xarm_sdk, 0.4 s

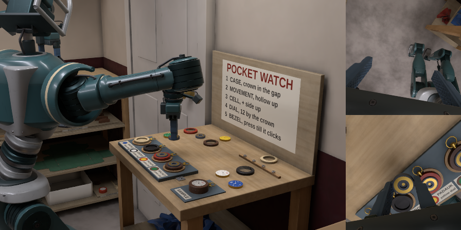R 408 -243 81, 0 -1 -100, -74 -67 0, 38. L 264 322 289, 0 0 -100, 0 -100 0, 110. Base. Camera -551 -1231 564, 67 69 -29, 72 -70 -1
right.set_servo_cartesian([407.9, -242.5, 80.5, 179.8, -0.3, -47.9])
right.set_gripper_position(297)
left.set_servo_cartesian([263.8, 322.4, 289.2, -180.0, 0.0, 0.0])
left.set_gripper_position(850)
base.move(0.0, 0.0, 0.0)

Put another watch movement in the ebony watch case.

right.set_servo_cartesian([382.1, -181.4, 71.6, 179.9, 0.1, -47.9])
right.set_gripper_position(220)
left.set_servo_cartesian([263.9, 322.3, 289.2, -180.0, 0.0, 0.0])
